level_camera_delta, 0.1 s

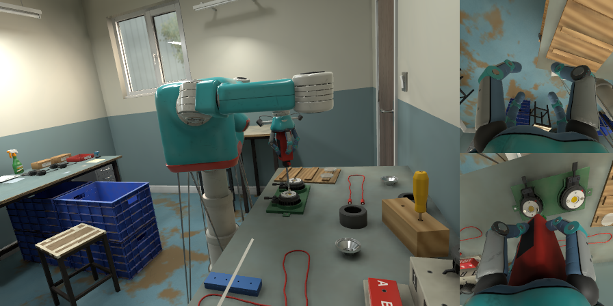R 166 244 980, 2 100 -2, 98 -1 21, 35, tips 0 -24 121, 28 0 122, 0 25 122, -20 0 121. L 246 301 1450, -1 100 0, 56 1 -83, 64, tips 0 39 123, 39 0 123, 0 -38 123, -39 0 123. Base. Camera 453, -3 23 97, 99 13 0

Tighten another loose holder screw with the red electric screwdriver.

R500502500500500500485t500533478i455500466m500456465r541500464 L500500500500500500501t500499500i500500500m500500500r499500500 B500500500
